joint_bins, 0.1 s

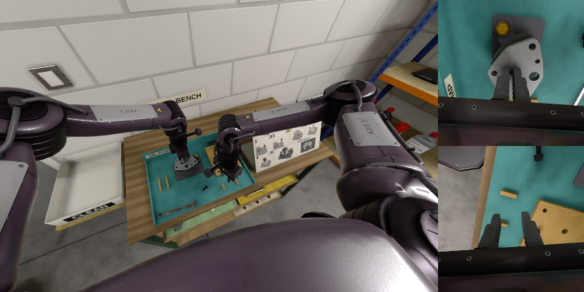R joints 88 38 -108 114 -73 -9 47, 387 -133 898, 0 0 -100, 89 46 0, 30. L joints 100 3 -128 74 -56 19 -101, 532 24 900, 0 0 -100, -100 -9 0, 5. Torso joints 783. Base. Camera 129 -23 1486, 58 -17 -79, -29 -96 0

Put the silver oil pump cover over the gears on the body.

128 128 128 128 128 128 128 69 127 127 127 127 129 128 128 1 128 128 128 128
